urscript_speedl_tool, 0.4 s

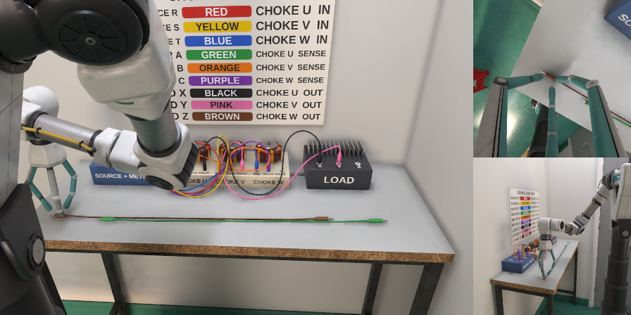R -489 581 771, -8 100 0, 100 8 -5, 27, tips 0 -29 199, 13 8 199, -13 8 199. Base. Camera 616, -2 50 87, 100 3 0

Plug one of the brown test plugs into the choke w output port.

speedl(in_tool([0.001, 0.002, 0.035, 0.00, 0.00, 0.00]), a=5)
rq_move(216)
set_thumb([0.000, 0.000, 0.000])
set_index([0.000, 0.000, 0.000])
set_middle([0.000, 0.000, 0.000])
set_base([0.000, 0.000, 0.000])
